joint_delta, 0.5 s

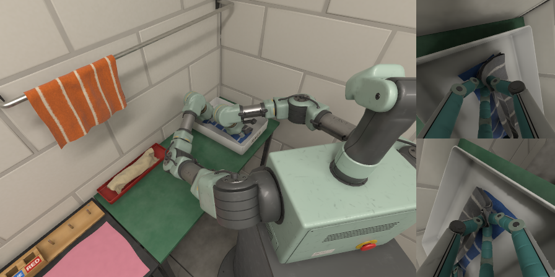R joints 81 -12 -98 68 101 -129 -8, 563 52 872, 41 -43 -81, -56 58 -59, 4, tips 0 -6 147, 10 6 147, -9 9 148. L joints 52 24 -34 76 77 -90 -163, 691 176 870, 48 -34 -81, 66 -46 59, 1, tips 0 10 147, 4 -6 148, -7 -5 148. Torso joints 349. Base. Camera -189 309 1625, 69 -9 -72, -16 -99 -3

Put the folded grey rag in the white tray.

R493493497495494504502507t500518489i478487486m522484484 L491506501505499506495516t500480489i480516483m524515482 B500500500
